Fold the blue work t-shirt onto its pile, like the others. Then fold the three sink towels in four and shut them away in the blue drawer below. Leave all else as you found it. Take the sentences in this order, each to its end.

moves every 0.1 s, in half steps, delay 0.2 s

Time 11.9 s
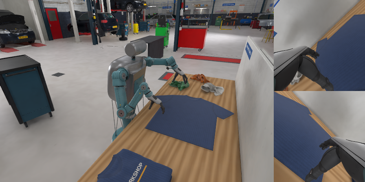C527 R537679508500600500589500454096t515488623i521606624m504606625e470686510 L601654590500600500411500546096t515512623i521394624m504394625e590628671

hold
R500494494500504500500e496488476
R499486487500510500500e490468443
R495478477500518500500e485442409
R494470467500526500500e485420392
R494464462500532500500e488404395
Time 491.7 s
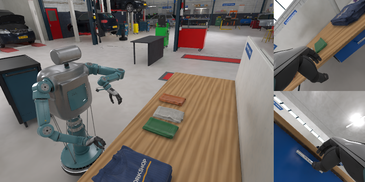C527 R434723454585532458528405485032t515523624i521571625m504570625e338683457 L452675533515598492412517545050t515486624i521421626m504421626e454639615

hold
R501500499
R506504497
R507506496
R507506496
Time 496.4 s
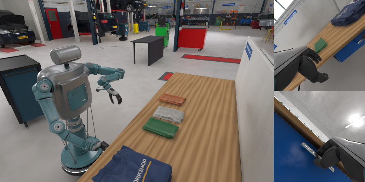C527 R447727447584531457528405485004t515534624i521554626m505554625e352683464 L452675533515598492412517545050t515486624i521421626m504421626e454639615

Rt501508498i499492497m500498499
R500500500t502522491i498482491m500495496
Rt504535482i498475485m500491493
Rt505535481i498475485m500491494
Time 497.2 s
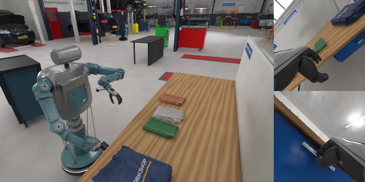C527 R448728447584532457528405485000t516540623i521550625m506548623e353683465 L452675533515598492412517545050t515486624i521421626m504421626e454639615

R496494504
R491494506
R489494508
R484494510
R481494512t504532483
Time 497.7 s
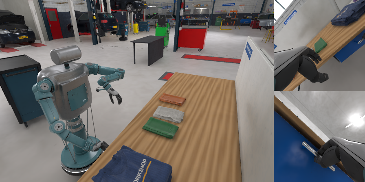C527 R448727447584532457528405485000t516539623i521550625m507548623e352683464 L452675533515598492412517545050t515486624i521421626m504421626e454639615

R477494514
R476494515
R474494517
R476494515
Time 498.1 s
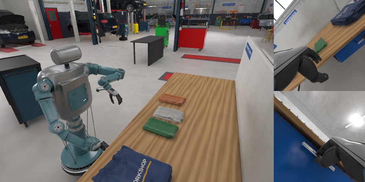C527 R447727447584532456528405485000t516539623i521550625m507548623e351684463 L453675533515599492412517545050t515486624i521421626m504421626e455639615

R477494514
R479494512
R479494512
R479494512
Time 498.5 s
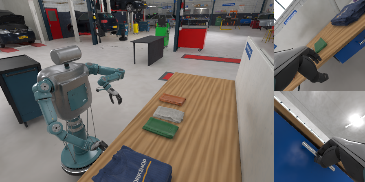C527 R444727449584532456528405485000t516539623i521550625m507548623e348684462 L452675533515599492412517545050t515486624i521421626m504421626e454639615

R479494512499500499500
R479494512
R479494512
R479494512
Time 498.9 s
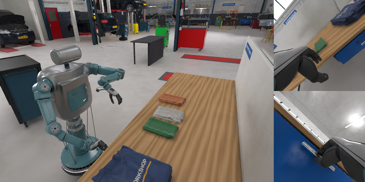C527 R442727450584532456528405485000t516539623i521550625m507548623e346684462 L452675533515599492412517545050t515486624i521421626m504421626e454639615

R479494512
R479494512
R479494512
R479494512
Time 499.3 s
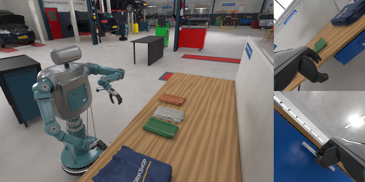C527 R440727451584532456528405485000t516539623i521550625m507548623e344685461 L452675533515599492412517545050t515486624i521421626m504421626e454639615

R483494511
R486494508
hold
hold
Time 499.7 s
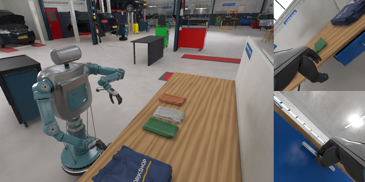C527 R438727452584532456528405485000t516539623i521550625m507548623e343685461 L452675533515599492412517545050t515486624i521421626m504421626e454639615

R477494514
R466494519
R459494523
R459494523
R460494522
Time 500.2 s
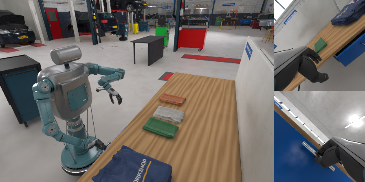C527 R435727454584532456528405485000t516539623i521550625m507548623e340685460 L452675533515599492412517545050t515486624i521421626m504421626e454639615

R459494523
R459494523
R459494523
R459494523
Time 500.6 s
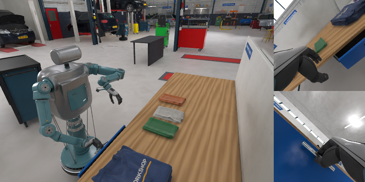C527 R429727457584532456528405485000t516539623i521550625m507548623e335685460 L452675533515599492412517545050t515486624i521421626m504421626e454639615

R459494523
R459494523
R459494523
R459494523e478498491
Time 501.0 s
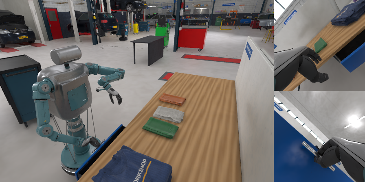C527 R423727460584532456528405485000t516539623i521550625m507548623e330685459 L452675533515599492412517545050t515486624i521421626m504421626e454639615

R459494523
R459494523
R459494523
R459494523
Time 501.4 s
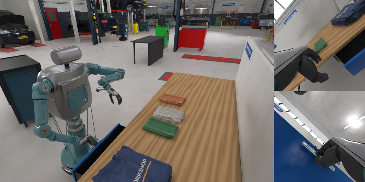C527 R417727463584532456528405485000t516539623i521550625m507548623e327685459 L452675533515599492412517545050t515486624i521421626m504421626e455639615

R459494523
R459494523
R459494523
R459494523
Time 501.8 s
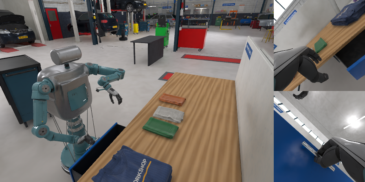C527 R411727467584532456528405485000t516539623i521550625m507548623e323685459 L452675533515599492412517545050t515486624i521421626m504421626e455639615

R459494523
R457494525
R459494523
R469494516
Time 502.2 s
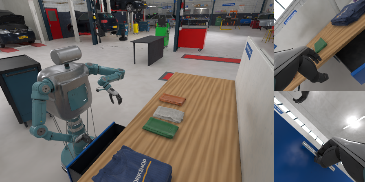C527 R405727470584532456528405485000t516539623i521550625m507548623e320685460 L452675533515599492412517545050t515486624i521421626m504421626e455639615

R480494511
hold
hold
hold
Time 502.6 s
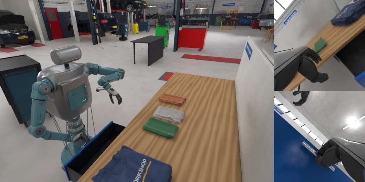C527 R401727472584532456528405485000t516539623i521550625m507548623e318685460 L452675533515599492412517545050t515486624i521421626m504421626e455639615

R486494508
R483494511
R479494512
R477494514
R477494514
R477494514
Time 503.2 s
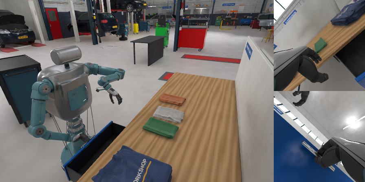C527 R400727472584532456528405485000t516539623i521550625m507548623e317685460 L452675533515599492412517545050t515486624i521421626m504421626e455639615

R477494514
R477494514
R477494514
R476494515
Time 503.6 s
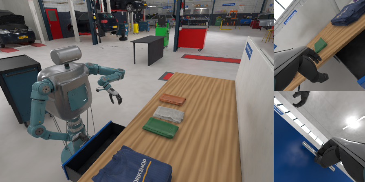C527 R398727473584532456528405485000t516539623i521550625m507548623e316685460 L452675533515599492412517545050t515486624i521421626m504421626e455639615

R474494514
R476494515
R477494514
R477494514
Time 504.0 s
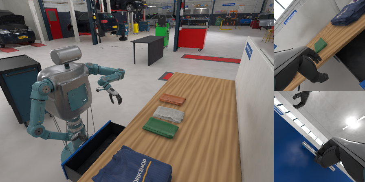C527 R396727475584532456528405485000t516539623i521550625m507548623e315685461 L452675533515599492412517545050t515486624i521421626m504421626e455639615

R477494514
R477494514
R476494515
R476494515
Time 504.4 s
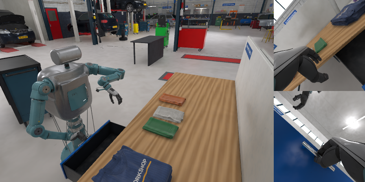C527 R394727476584532456528405485000t516539623i521550625m507548623e314685461 L452675533515598492412517545050t515486624i521421626m504421626e455639615

R476494515
R477494514
R477494514
R477494514
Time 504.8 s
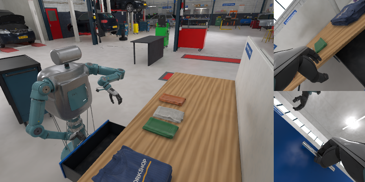C527 R391727477584532456528405485000t516539623i521550625m507548623e313685462 L452675533515598492412517545050t515486624i521421626m504421626e455639615

R476494515
R476494515
R476494515
R477494514
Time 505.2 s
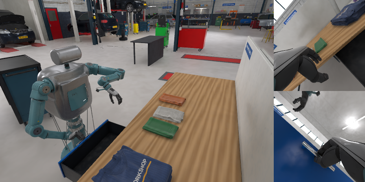C527 R389727478584532456528405485000t516539623i521550625m507548623e312685462 L452675533515599492412517545050t515486624i521421626m504421626e455639615

R477494514
R477494514
R477494514
R477494514
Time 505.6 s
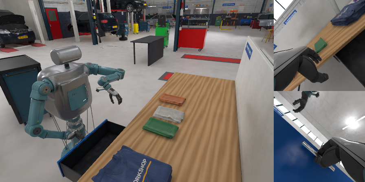C527 R387727479584532456528405485000t516539623i521550625m507548623e310685462 L452675533515599492412517545050t515486624i521421626m504421626e455639615

R476494515
R476494515
R476494515
R477494514
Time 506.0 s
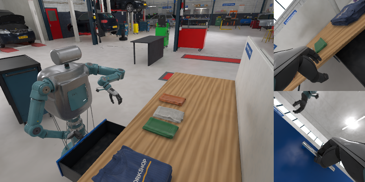C527 R385727480584531456528405485000t516539623i521550625m507548623e309685463 L452675533515599492412517545050t515486624i521421626m504421626e455639615

R477494514
R477494514
R476494515
R476494515
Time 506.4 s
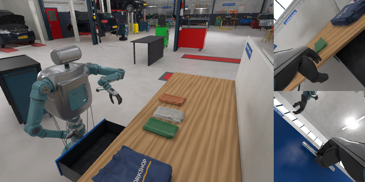C527 R383727482584532456528405485000t516539623i521550625m507548623e308685464 L452675533515598492412517545050t515486624i521421626m504421626e455639615

R476494515
R476494515
R476494515
R476494515
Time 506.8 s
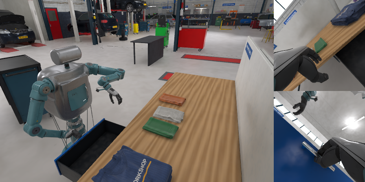C527 R381727483584531456528405486000t516539623i521550625m507548623e307685464 L452675533515598492412517545050t515486624i521421626m504421626e455639615

R477494514e481496507
R477494514e480496508
R476494515e483496508
R476494515
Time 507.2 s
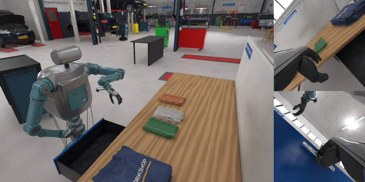C527 R378727484584532456528405485000t516539623i521550625m507548623e305685465 L452675533515598492412517545050t515486624i521421626m504421626e455639615

R477494514
R477494514
R476494515
R476494515
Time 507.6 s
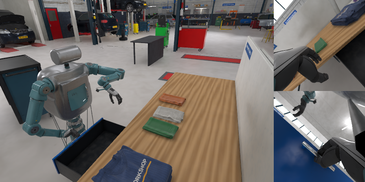C527 R376727485584531456528405485000t516539623i521550625m507548623e304685466 L452675533515598492412517545050t515486624i521421626m504421626e454639615

R476494515e480496508
R477494514e479496510
R476494515e481496510
R477494514e484496507
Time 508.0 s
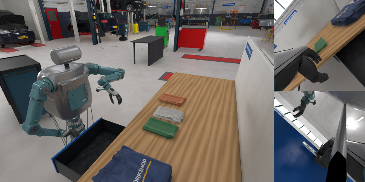C527 R374727486584531456528405485000t516539623i521550625m507548623e302684468 L452675533515599492412517545050t515486624i521421626m504421626e455639615

R477494514e484496507
hold
hold
hold
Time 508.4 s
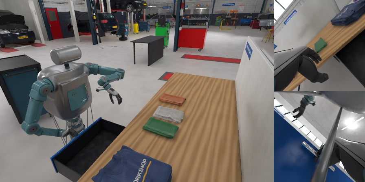C527 R372727487584532456528405485000t516539623i521550625m507548623e300684469 L452675533515598492412517545050t515486624i521421626m504421626e454639615

R490494507t503528487i498479490
R490492507t501512495i499491496m499497498
R493490507t500499500i500501500m500501500
R494490506
Rt500500499i500502500m501502500
Rt500501499i500502500m501502500
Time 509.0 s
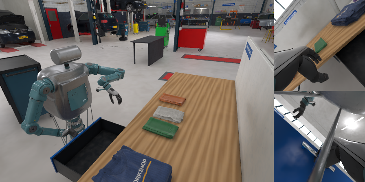C527 R372727488584531456528405485000t516536624i521551625m507549624e300684469 L452675533515598492412517545050t515486624i521421626m504421626e454639615

Rt500499499i500505500m501505500
Rt500492500i500515501m501512500
Rt500485500i500515501m500518501
Rt500483500i500516500m499515501
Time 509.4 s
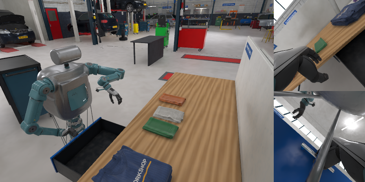C527 R371726488584531456528405486007t515532624i521554625m508553624e300684468 L452675533515598492412517545050t515486624i521421626m504421626e454639615

Rt500492501m497511501
Rt500500501
Rt500504500m497503500
R492500497
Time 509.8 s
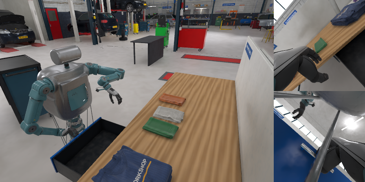C527 R371726488584531456528405486039t515517624i521571625m506571625e300684468 L452675533515598492412517545050t515486624i521421626m504421626e454639615

R476500493t500502500
R458496482
R445492469e458474485
R446482452501500501500e454462472
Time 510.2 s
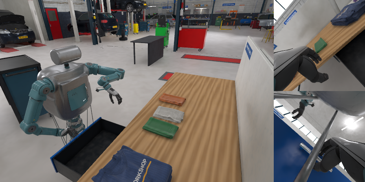C527 R368726487584531456528405486036t515521624i521572625m504573625e297682467 L452675533515598492412517545050t515486624i521421626m504421626e454639615

R454468441500500503500e464452451
R464456437501500504500
R471450441
R481440446503502503500
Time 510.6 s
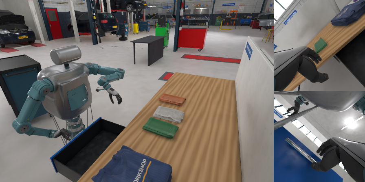C527 R357721477584533457530406485036t515521625i521572625m504573625e289672458 L452675533515598492412517545050t515486624i521421626m504421626e454639615

R495430449503502506500
R512426452504500507500
R525432457504500507500
R537446461503500506500
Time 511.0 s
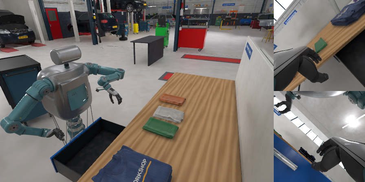C527 R354708465582538457534407483036t515521625i521572625m504573625e286658445 L452675533515598492412517545050t515486624i521421626m504421626e454639615

R549464467504500507500
R560478467504500510500
R571484464504500510500
R580488462504500510500
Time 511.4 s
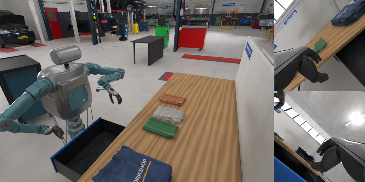C527 R363698457580544459539410479036t515521625i521572625m504573625e289649437 L452675533515598492412517545050t515486624i521421626m504421626e454639615

R583490462506500509500
R581488463506500509500
R578488463505500511500
R576486466508500514500
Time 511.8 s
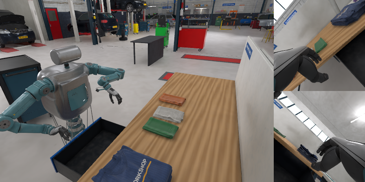C527 R380696449576551460545414476036t515521625i521572625m504573625e293647433 L452675533515598492412517545050t515486624i521421626m504421626e454639615

R571482470510500519500
R571480473511500523500
R570480474514500526500
R568478479514500526500
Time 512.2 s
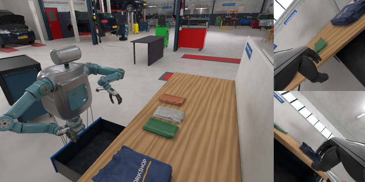C527 R395693442569562463555422471036t515521625i521572625m504573625e298646430 L452675533515598492412517545050t515486624i521421626m504421626e454639615

R564478483514500526500e537496484
R555478488514500526500
R541478494514500526500
R530478499514500526500
